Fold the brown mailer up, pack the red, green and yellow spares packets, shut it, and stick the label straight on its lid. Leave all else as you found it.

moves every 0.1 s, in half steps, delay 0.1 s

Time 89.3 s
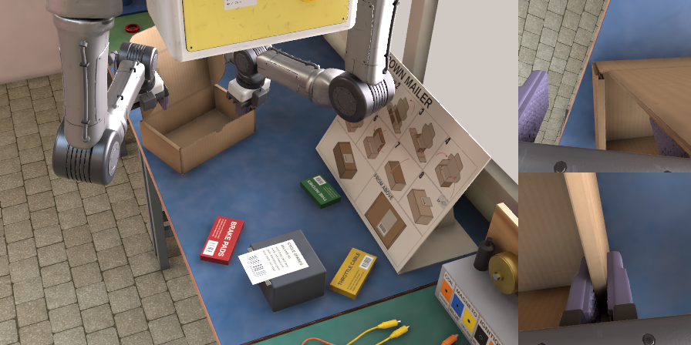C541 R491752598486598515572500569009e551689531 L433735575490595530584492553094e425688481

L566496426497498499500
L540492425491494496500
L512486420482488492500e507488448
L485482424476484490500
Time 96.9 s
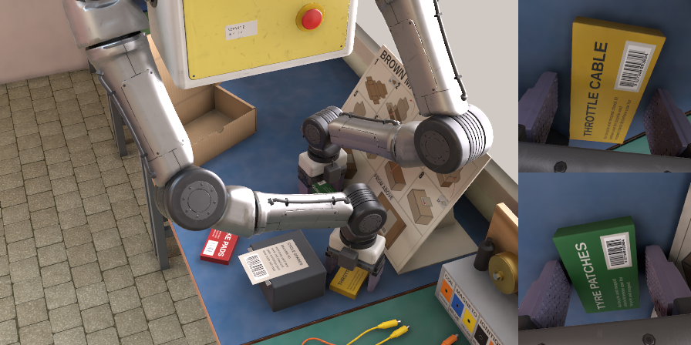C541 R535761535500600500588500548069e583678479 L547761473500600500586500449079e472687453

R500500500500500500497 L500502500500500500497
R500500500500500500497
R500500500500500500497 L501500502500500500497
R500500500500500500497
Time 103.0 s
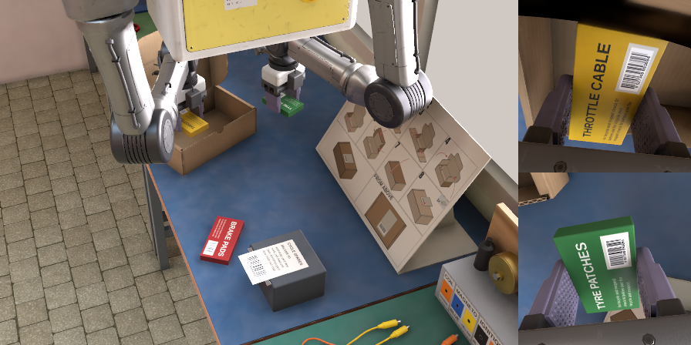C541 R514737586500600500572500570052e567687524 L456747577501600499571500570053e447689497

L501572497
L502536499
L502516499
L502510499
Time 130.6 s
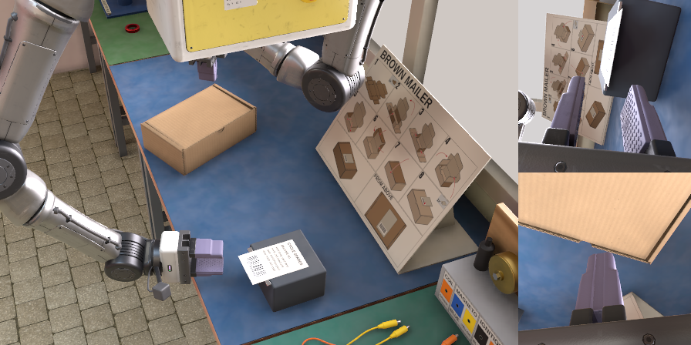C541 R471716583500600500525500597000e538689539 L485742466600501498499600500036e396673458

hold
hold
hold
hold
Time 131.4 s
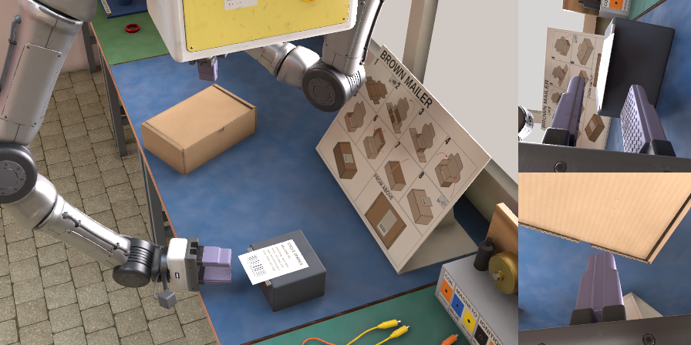C541 R471716583500600500525500597000e538689539 L487743464600500495500600500036e398674458

hold
hold
L518500499
L536500498
L544500496
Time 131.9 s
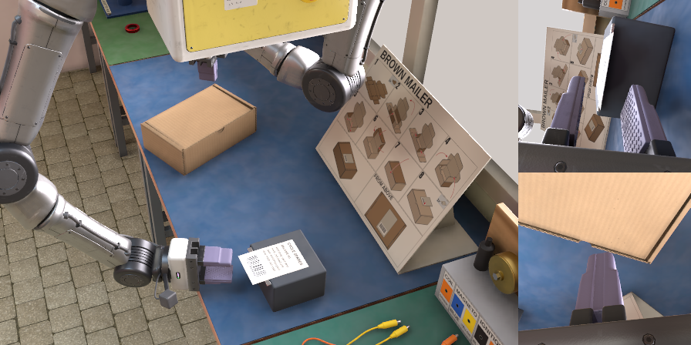C541 R471716583500600500525500597000e538689539 L488743465600500495500600500036e398675458

L537500497
L522500499
hold
hold
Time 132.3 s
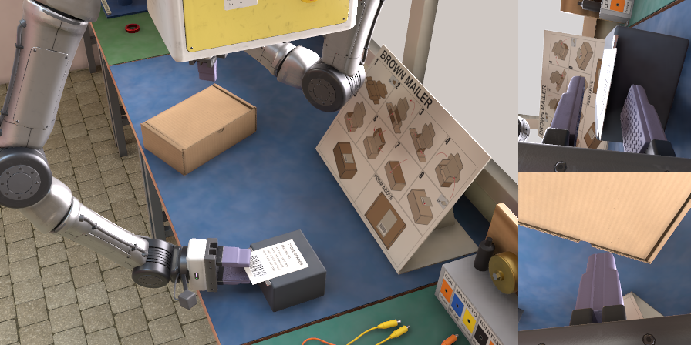C541 R471716583500600500525500597000e538689539 L496743464600500495500600500036e403677458

hold
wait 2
L499500498
hold
hold
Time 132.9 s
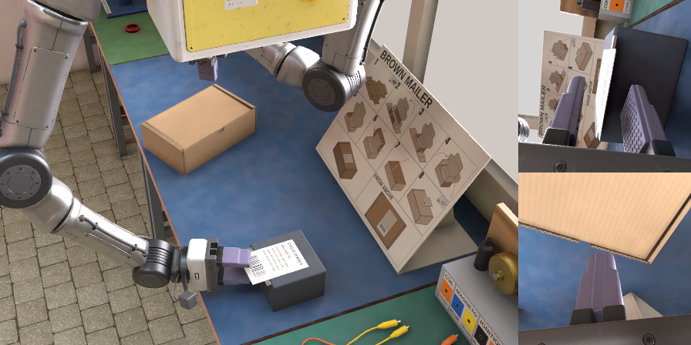C541 R471716583500600500525500597000e538689539 L496743464600500495500600500036e403677458

hold
L498500501500500500464
hold
hold
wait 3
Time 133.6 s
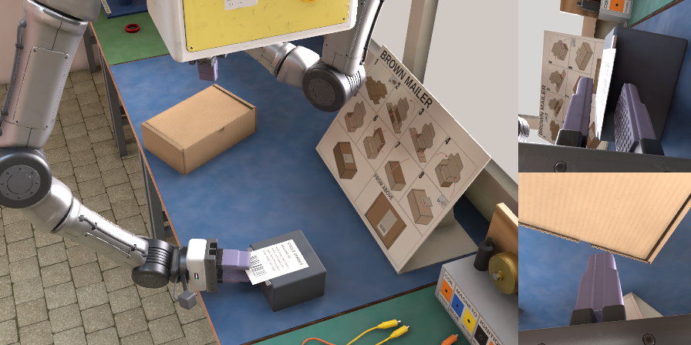C541 R471716583500600500525500597000e538689539 L496743464600500495500600500014e403677458

hold
hold
Le496502509
Le491504521
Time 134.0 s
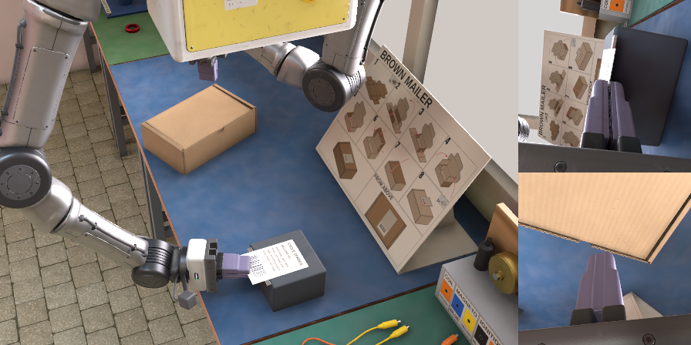C541 R471716583500600500525500597000e538689539 L496743464600500495500600500000e403677459

Le489506529
Le490506531
L500498500e489504529
L487488501e477494520
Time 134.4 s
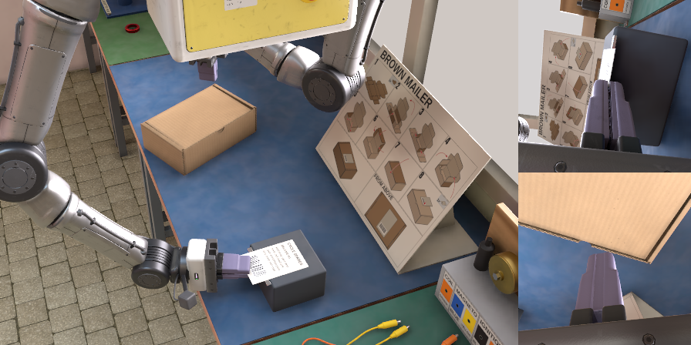C541 R471716583500600500525500597000e538689539 L496743464600500496500600500000e401678463

L471474502500500500500
L465446511500496500500
L470424524500488500500
L477440554500472500500
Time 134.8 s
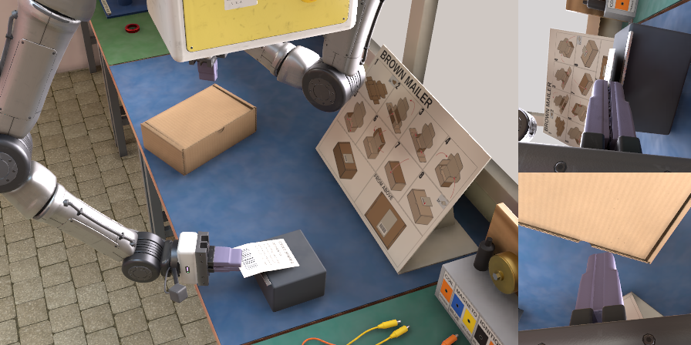C541 R471716583500600500525500597000e538688539 L491736465600500497500600500000e393674465

L484470582499458498500
L491490594499452498500
L492498596500450500500
L490500597500448500500
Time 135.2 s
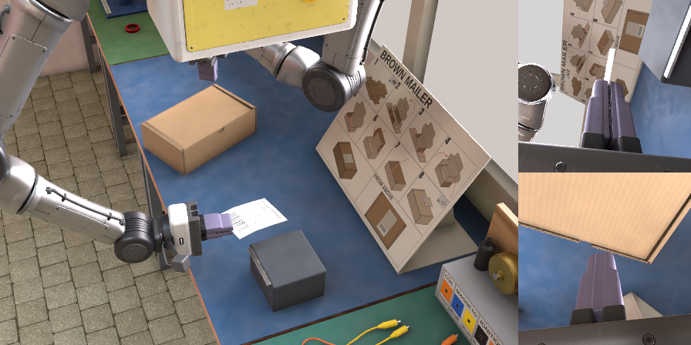C541 R471716583500600500525500597000e538688539 L487728481597500524500600500000e388668457

L490502597500448500500e540508464
L489502595500450500500
L487502596500450500500
L487502595500448500500
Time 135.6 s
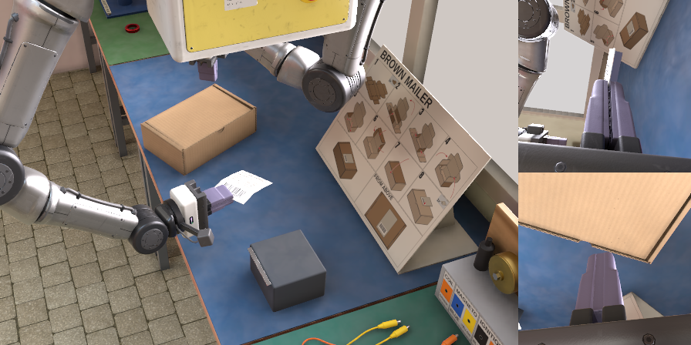C541 R471716583500600500525500597000e538689539 L485728502582500557500600500000e396669450

L487502595500448500500
L487502592500448500500
L486502593500448500500
L485502591500448500500e600520490
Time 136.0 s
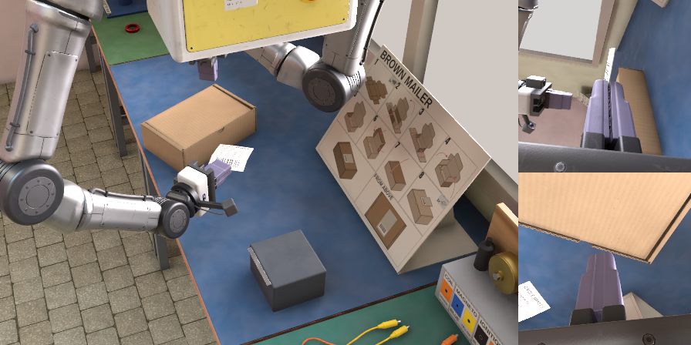C541 R471716583500600500525500597000e538689539 L482728522555500583500600500000e412673443

L485502591500448500500e606520500
L484500589498450501500
L485500588497450499500
L484502587500450500500
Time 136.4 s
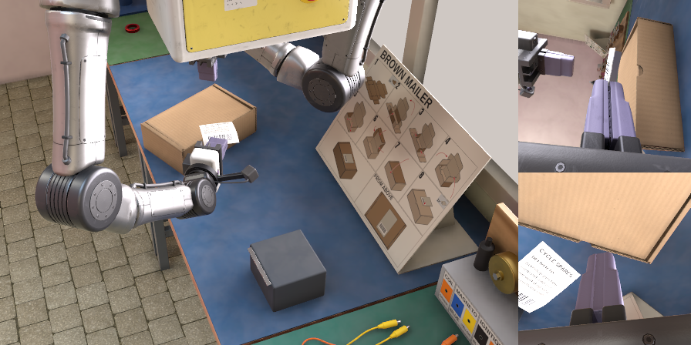C541 R471716583500600500525500597000e538689539 L478728542520500598500600500000e435677443

L484502587500448500500
L484506587500450500500e614508569
L484512587500454500500e591510589
L481536581500466500500e545522601
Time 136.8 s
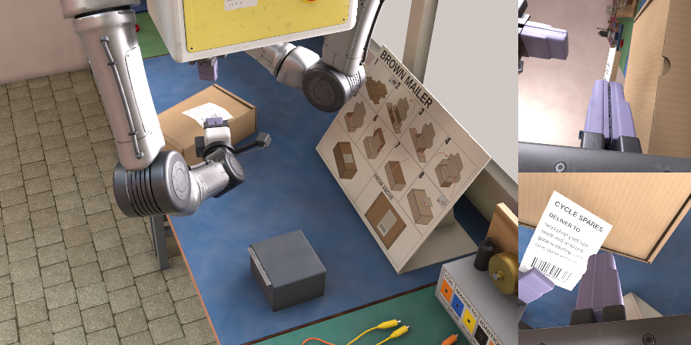C541 R471716583500600500525500597000e538689539 L475729561483499598500600501000e461680454

L481558568499480498500e497530605
L486544540497490499500e482522570
L494516515
hold
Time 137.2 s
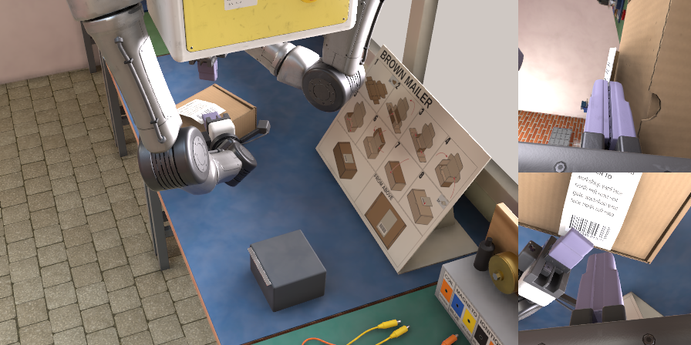C541 R471715583500600500525500597000e538689539 L471737576465500594500600501000e464685474

hold
R470526517 L499506498500502500500
R445554533 L501512497
R436566538500502500500 L499508498
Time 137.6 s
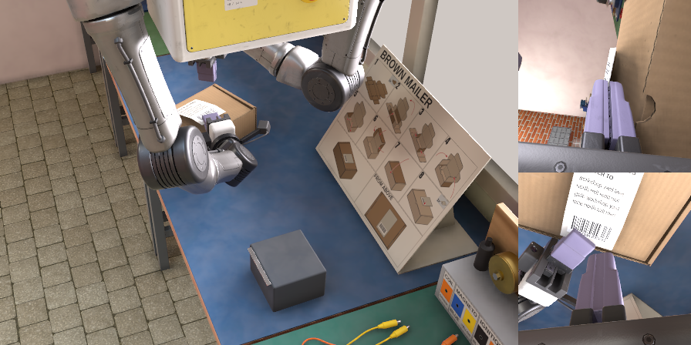C541 R469718584500600500525500597000e536688540 L471738575465500594500600500000e464685475

R447572532
R470584519
R488586507
R498562501
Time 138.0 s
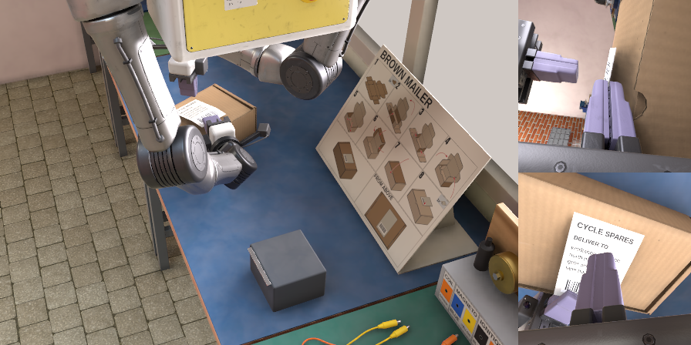C541 R458737591501600500526500597000e526685547 L471739575466500594500600500000e463685475

R500530500
R500514500
R500510500
hold
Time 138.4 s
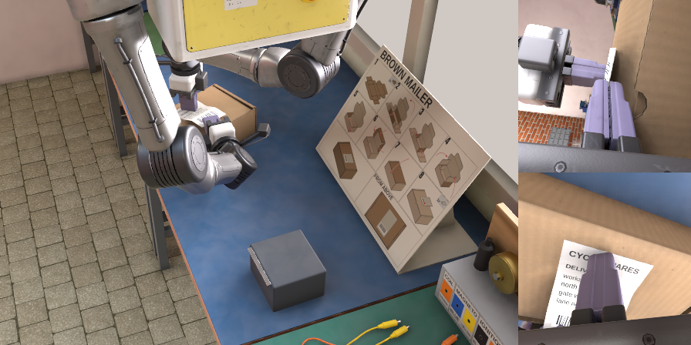C541 R458743591500600500526500597000e525685547 L471739575466500594500600500000e463685475

hold
L502500499500500500514
L502498499
L502492499
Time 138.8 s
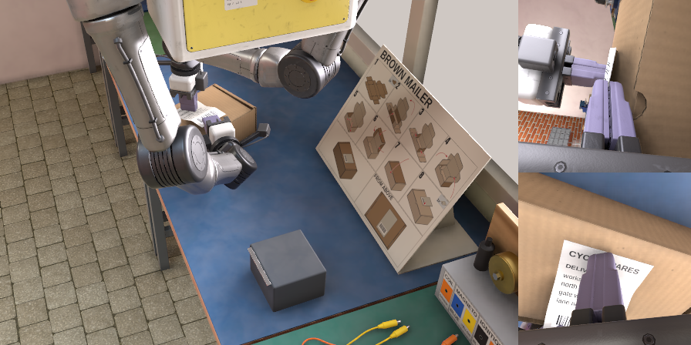C541 R457743591500600500526500597000e526685547 L471740575466500594500600500000e464685475

L503488496
L506492485
L509498475
L513496461
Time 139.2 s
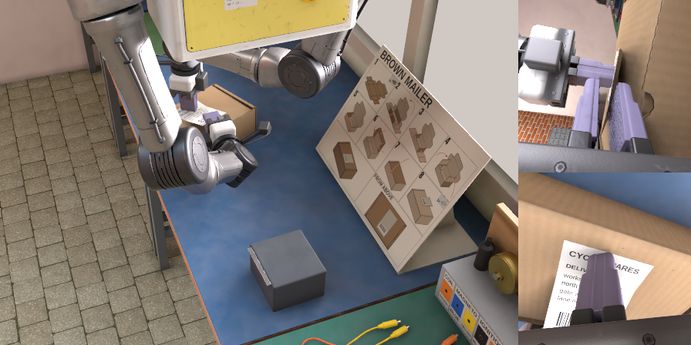C541 R457743591500600500525500597000e526685547 L472738574466500594500600500014e464684473

L512490452
R502500499 L488482450
R504492495 L459476452
R516482484 L438474459
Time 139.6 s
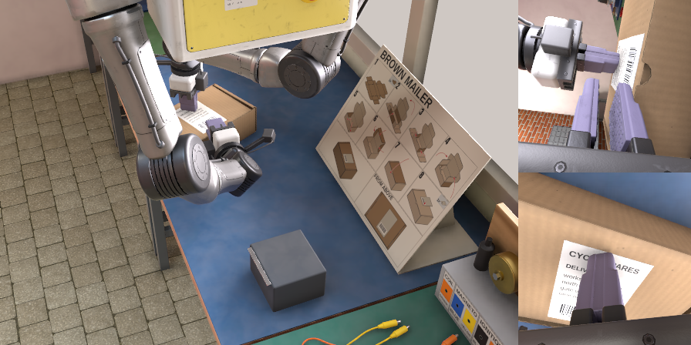C541 R458743591500600500526500597000e526685547 L473736565466501594501600500014e464682464

R530480472 L429474467e452490447
R533498468 L424476471
R522514474 L426478475
R513518486 L454486484
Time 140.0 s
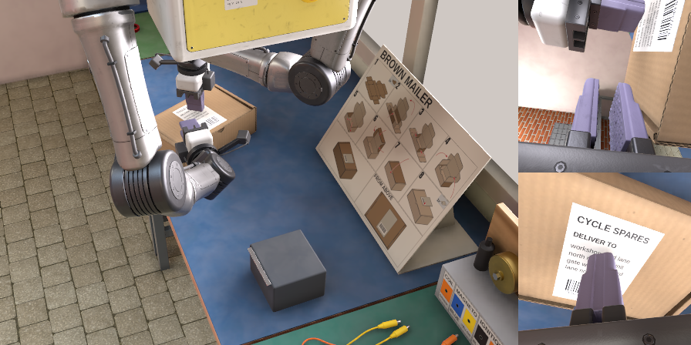C541 R463740586500600500526500597000e531687542 L458730557466501594500600500014e455680451

R507516496
R503512501
R498508501
R498500501
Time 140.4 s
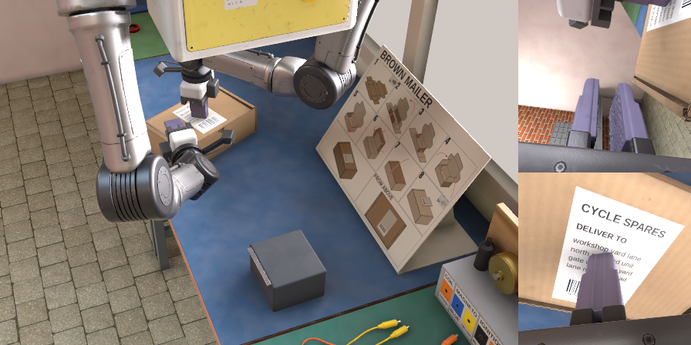C541 R464743584500600500526500597000e533688540 L452728555466500594500600500014e452678448

R502492499
R515482485
R530482472
R533498468
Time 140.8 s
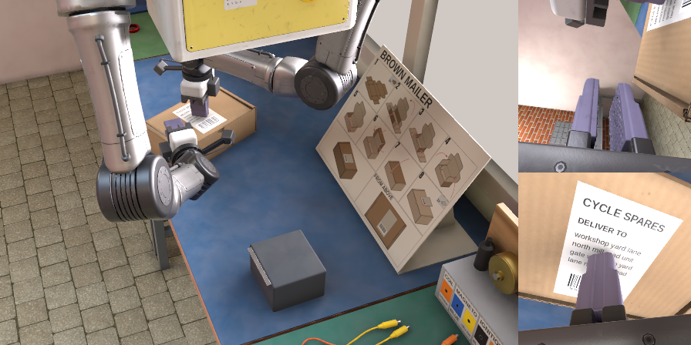C541 R466741582500600500526500597000e537689537 L452728555466500594500600500014e452679448

R525512475
R513518486
R504516495
R500514500
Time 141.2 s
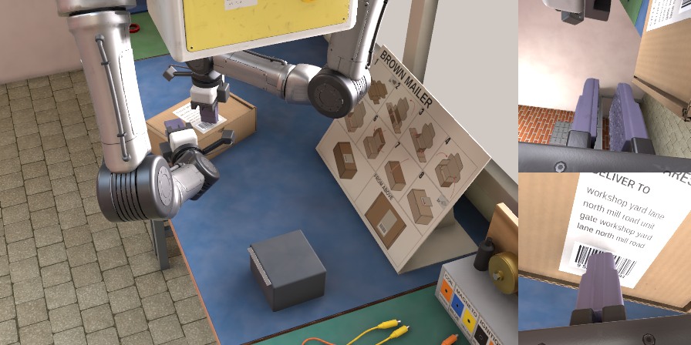C541 R471742577500600500526500597000e540689535 L452728555466500594500600500014e452679448

R500510500
hold
hold
R500492500500500500540 L481476478500500500540
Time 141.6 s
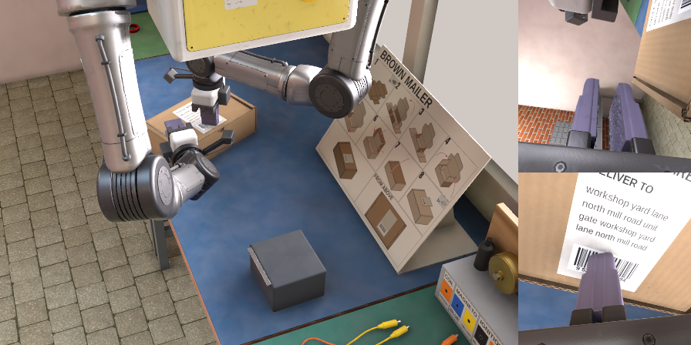C541 R471743577500600500526500597000e540689534 L452728555466500594500600500014e452679448

R500472500499502498540 L464452456500500500540
R503438498499510498540 L457442444501500502540
R510416501500518500540 L461446451501500502540
R519428505500528500540 L477468472
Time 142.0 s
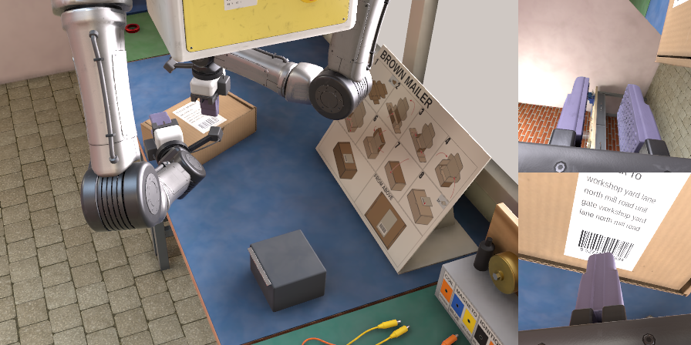C541 R472734577500600500530500595002e541689534 L445718546466500594500600500034e449673438

R524450505500536500540 L491488491
R525462504500538500540 L498498501
R523466503500538500535
R523468503499538498500e485498469
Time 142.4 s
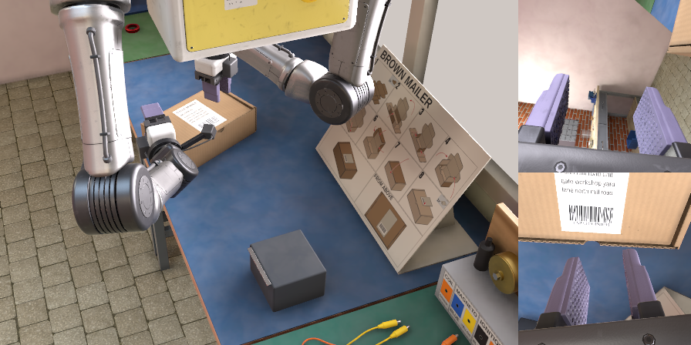C541 R477723578499600500554500584038e541689529 L443716543466500594500600500060e447670433

R521472504499536498500
R513482502500522500500
hold
hold
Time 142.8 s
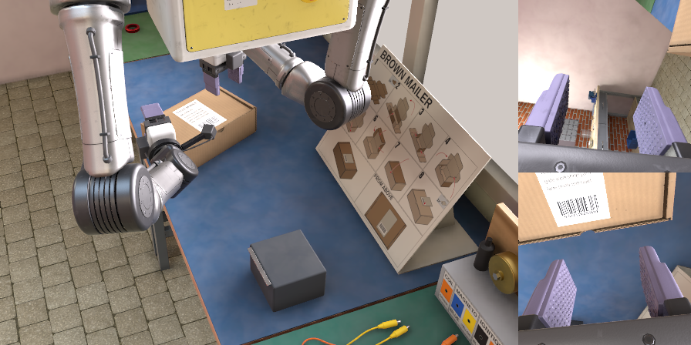C541 R480718579500600500570500571060e538689524 L443716543466500594500600500060e447670433

hold
hold
hold
hold
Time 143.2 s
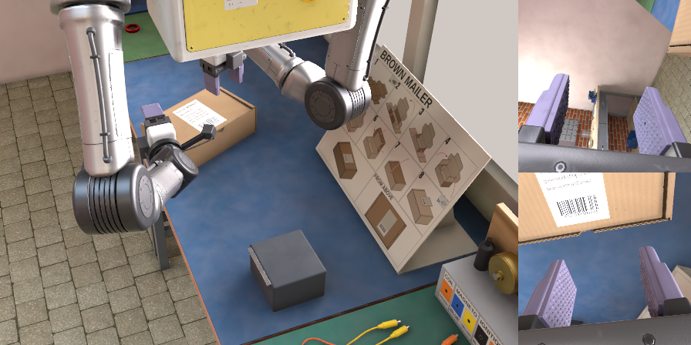C541 R480718579500600500570500571060e538689524 L443716543466500594500600500060e447670433

hold
hold
hold
hold
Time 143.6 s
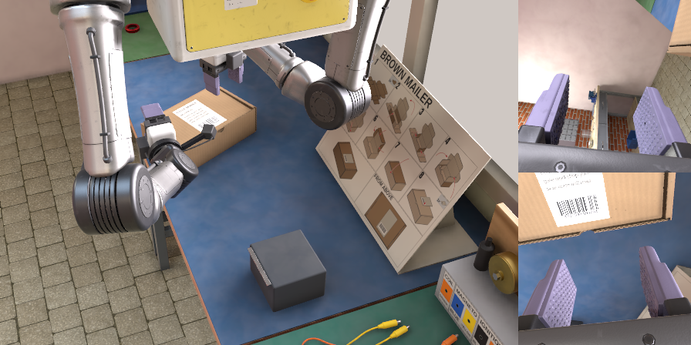C541 R480718579500600500570500571060e538689524 L443716543466500594500600500060e447670433

done
